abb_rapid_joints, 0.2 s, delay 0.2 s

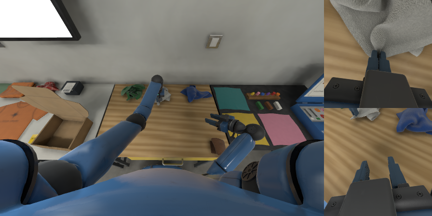R joints 44 -5 130 57 -105 -58, 425 -299 957, 63 52 -58, 64 -77 0, 43. L joints -18 43 54 -1 -94 21, 659 31 842, 6 0 -100, 5 -100 0, 6. Torso joints 637. Base. Head 0 56. Camera 103 0 1551, 56 0 -83, 0 -100 0
T_ROB_R: MoveAbsJ [44.2,-5.5,130.0,57.0,-104.7,-57.9], vmax, fine, tool0;
T_ROB_R: g_MoveTo 42.8;
T_ROB_L: MoveAbsJ [-18.1,43.0,54.4,-1.2,-93.9,20.7], vmax, fine, tool0;
T_ROB_L: g_MoveTo 6.0;
Set_torso [637.3];
Set_base [0.0,0.0,0.0];
Set_head [0.0,56.0];

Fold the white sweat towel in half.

T_ROB_L: MoveAbsJ [-20.1,33.0,83.9,-3.9,-103.9,16.2], vmax, fine, tool0;
T_ROB_L: g_MoveTo 7.1;
Set_base [-0.2,0.1,0.0];
